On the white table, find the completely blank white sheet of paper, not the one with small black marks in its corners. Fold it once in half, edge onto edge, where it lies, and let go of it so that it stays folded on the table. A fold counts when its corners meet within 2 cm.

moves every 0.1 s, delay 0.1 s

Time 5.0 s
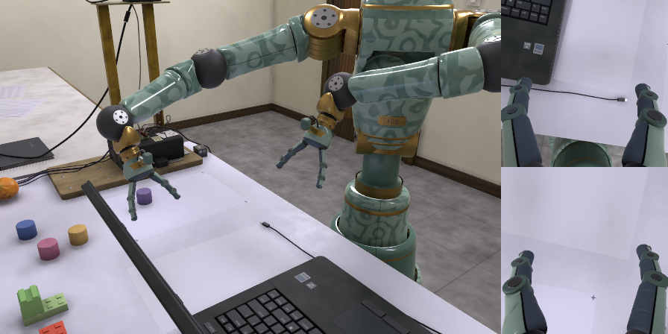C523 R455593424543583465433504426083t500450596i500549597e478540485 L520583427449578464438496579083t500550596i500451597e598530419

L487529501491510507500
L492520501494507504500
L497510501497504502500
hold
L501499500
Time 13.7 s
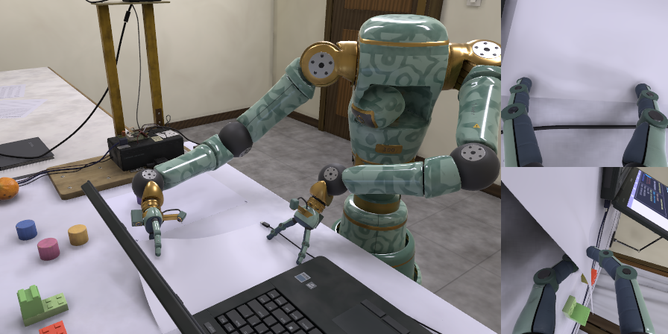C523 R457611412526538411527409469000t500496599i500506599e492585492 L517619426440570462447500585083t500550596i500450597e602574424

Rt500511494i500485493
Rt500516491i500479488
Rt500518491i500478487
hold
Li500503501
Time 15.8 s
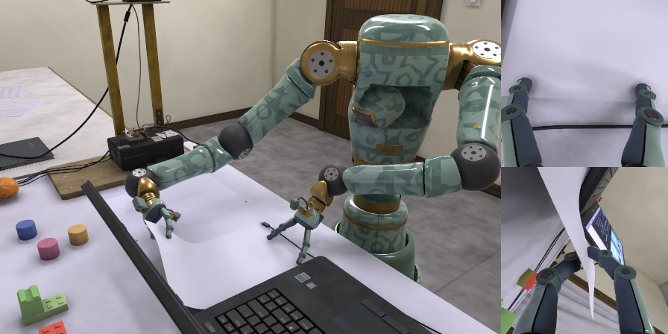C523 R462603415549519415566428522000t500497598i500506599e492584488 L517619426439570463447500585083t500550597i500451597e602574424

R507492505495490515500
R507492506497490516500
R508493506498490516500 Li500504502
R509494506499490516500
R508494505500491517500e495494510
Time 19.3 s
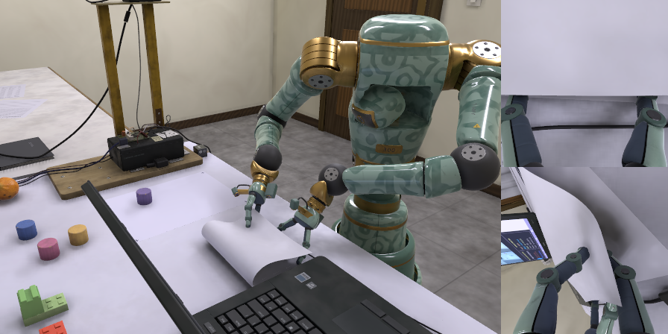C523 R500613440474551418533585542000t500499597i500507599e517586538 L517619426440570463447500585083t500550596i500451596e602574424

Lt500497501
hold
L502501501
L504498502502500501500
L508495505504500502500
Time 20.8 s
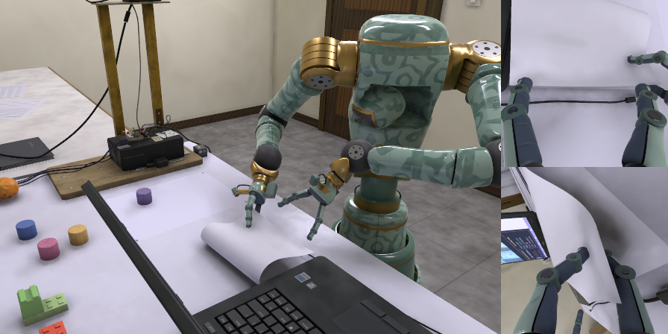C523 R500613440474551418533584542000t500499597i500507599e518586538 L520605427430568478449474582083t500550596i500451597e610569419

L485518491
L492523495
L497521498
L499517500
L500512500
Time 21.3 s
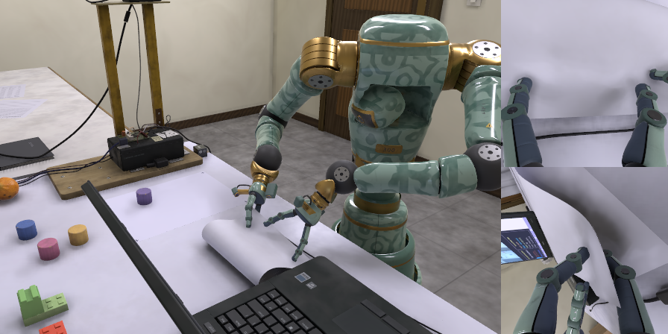C523 R500613440474551418533584542000t500499597i500507599e518586538 L515615424430568478449474582083t500550596i500451597e606574422

L501507500
hold
hold
L501502501
Rt500502499i500493497
Rt500496500i500498498
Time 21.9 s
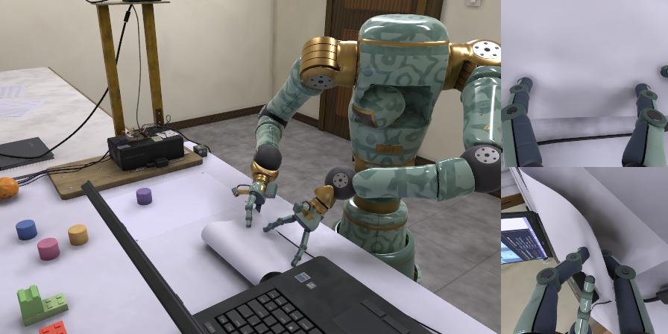C523 R500613440474551418533584542000t500499597i500507599e518586537 L515616424430568477449475582083t500550596i500451597e606575423

Rt500489500i500505498
Rt500488499i500506497
Rt500490499i500507498
Rt500495499
Rt500499500i500502500
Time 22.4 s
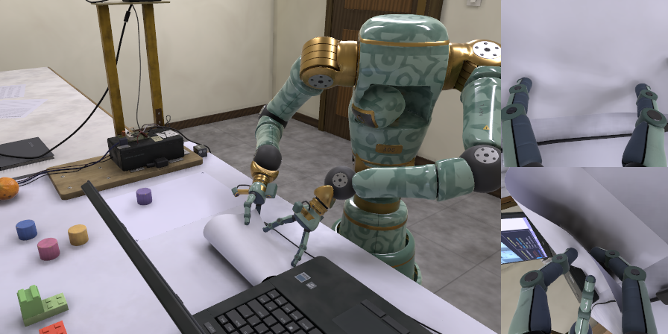C523 R500613440474551418533584542014t500487596i500512596e518586538 L515616424430568477449476583083t500550596i500451597e606575423

hold
R498499503502501500500
R494497508507503500500
R489495512512506500500 L501503501500500499500
R485493515515507500500 L501504501496500497500
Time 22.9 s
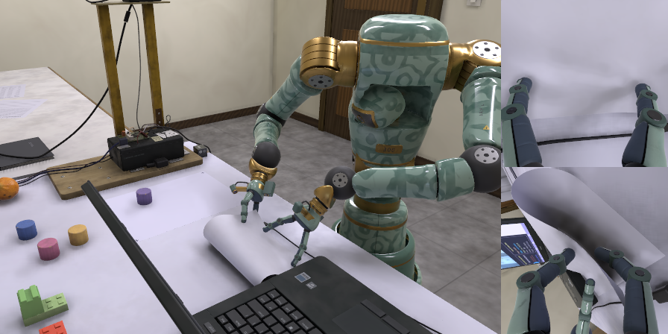C523 R496612443470561426536579550016t500487596i500513596e515584538 L515617424431569476449478583083t500550596i500451597e606574423

R481492515516508498500t500488500i500512500 L501506502492499495500
R477491513516509495500t500476500i500524500e476488493 L500507502491499494500
R474489507509509489500t500468500i500534500e477489492 L501507502491500494500
R470488499498509480500t500476500e480489493 L501506501491500494500e490497502
R471487491489509474500t500486499e485492493 L501505500493499495500
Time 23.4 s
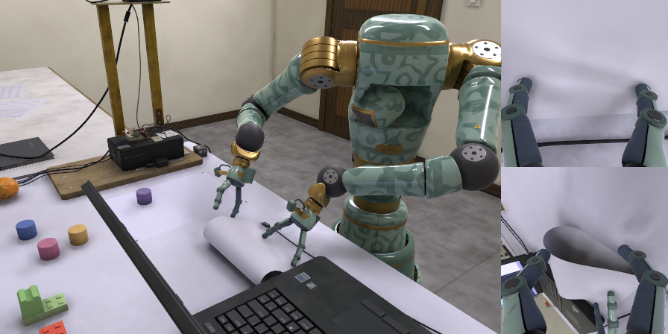C523 R484609447473576441556562555077t500456597i500544598e504578535 L515619425438570465448497585083t500550596i500451597e601574425

R476487486484509473500 L501503500
R482487483483509473500
R486487481484511473500t500499500
R490486481490513472500
R496485482499515472500
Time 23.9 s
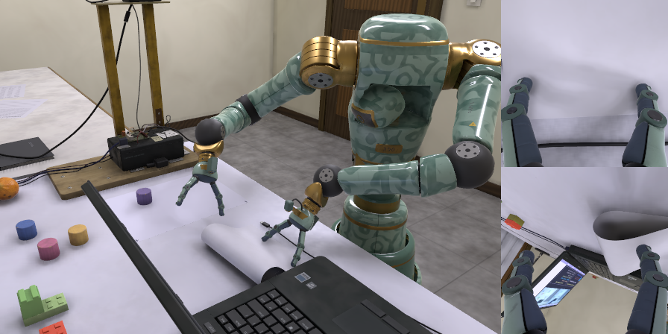C523 R474602438496566425589536527083t500450597i500549597e499578529 L515619425440570462447500585083t500550596i500451597e600573425

R502485484507516474500
R508486487514516477500
R512488488519517480500 Lt500499500
R516490489521519482500
R518494489520522485500
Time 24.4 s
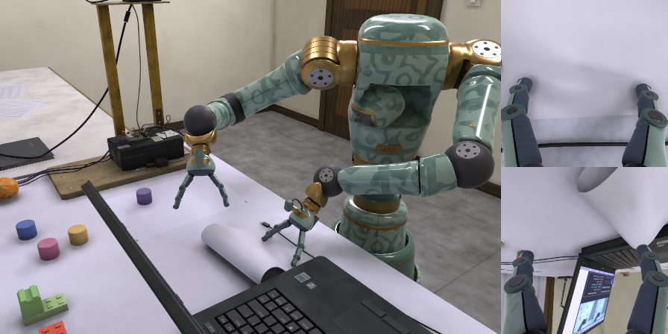C523 R478596430505583444600493499083t500450597i500549597e486571516 L515619425440570462447500585083t500550596i500451597e600573425

R521498488518525489500
R522503486516528494500e482477467 Lt500499501
R522507486513531497500e489488464
R522511487511532500500e499509462 Li500499500
R523513486510532502500e510529459
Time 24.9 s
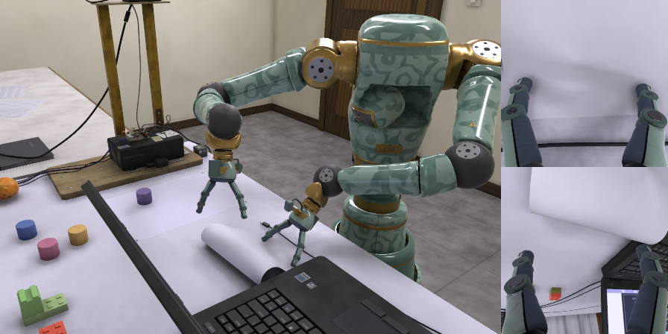C523 R488599424492595469584490447083t500450597i500549597e479565498 L515619425440570462447500585083t500550596i500451597e600573425

R523513484509530502500
R521512485508526502500
R514515489505518501500 Li500499500
R505519494502509500500
R499522498
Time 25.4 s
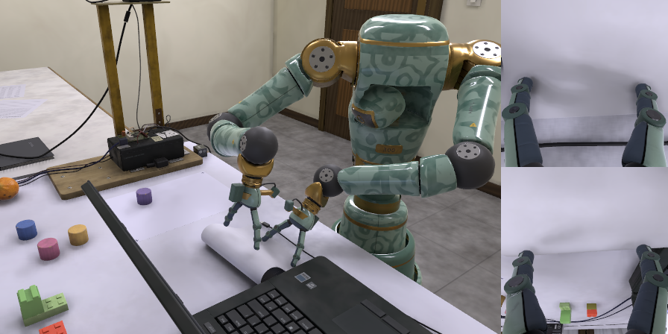C523 R496607417480597486557500418083t500450597i500549597e487578483 L515619425440570462447500585083t500550597i500451597e600573425

R497523498 Lt500499500
R494521496
R490517494 Lt500499500i500499499
R488511492
R488506491
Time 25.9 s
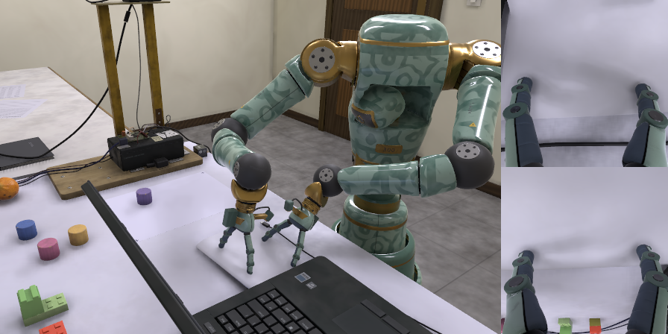C523 R491618414481597486557500418083t500450597i500549597e489580482 L515619425440570462447500585083t500550596i500451597e600573425

R491504493
R495504497
R499504500
hold
Lt500498501
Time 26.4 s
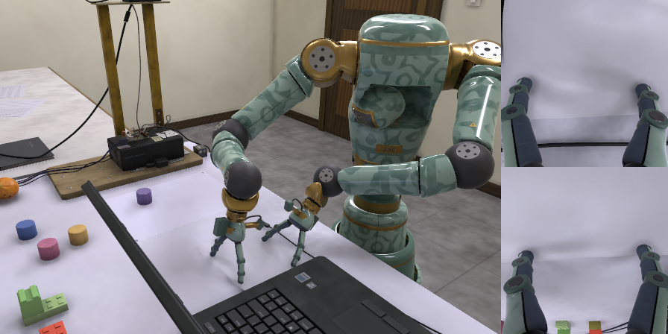C523 R489619412480597486557500418083t500450596i500549597e489580481 L515619425440570462447500585083t500550596i500451597e600573425

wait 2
R500501501500500500500
R501496501t500501500 L504498502
R501488502 L508490504
R503473502 L513476508
R505456503 L520461512t500501500
R505451504t500499500 L522458514i500501500
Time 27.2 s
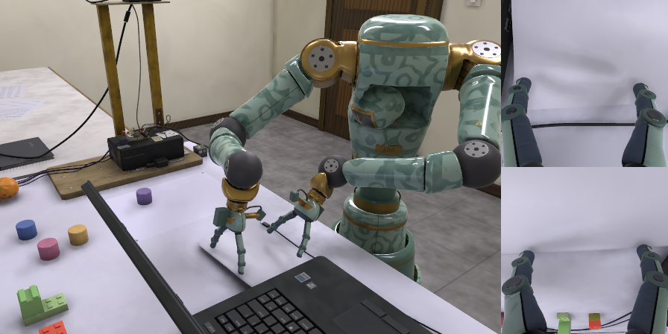C523 R489609413480597486557500418083t500451597i500549597e487577480 L520610428440571462447500585083t500548597i500450596e604570421

R504458503 L519463512
R503472502e495489494 L512475508
R501486502 L506488504
hold
R501499501
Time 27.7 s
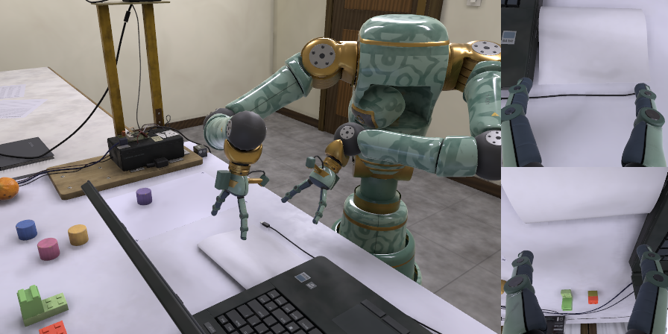C523 R490596413480597486557500418083t500450596i500549597e485572478 L525600431440571462447500585083t500549597i500451596e606566418

hold
hold
hold
R501500500 L502499501
hold
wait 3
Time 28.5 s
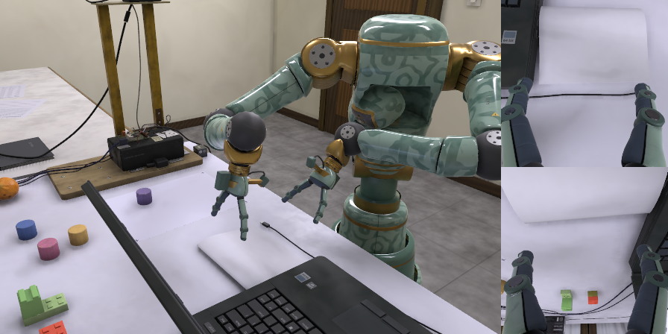C523 R490596413480597486557500418083t500450596i500549597e485572478 L525599431440571462447500585083t500549597i500451596e607566418

hold
hold
hold
hold
hold
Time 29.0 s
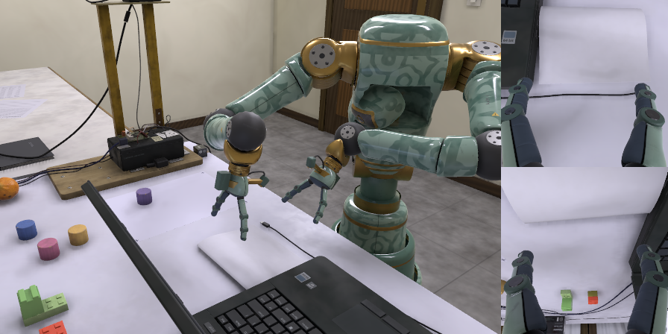C523 R490596413480597486557500418083t500450596i500549597e485572478 L525599431440571462447500585083t500549597i500451596e607566418

done
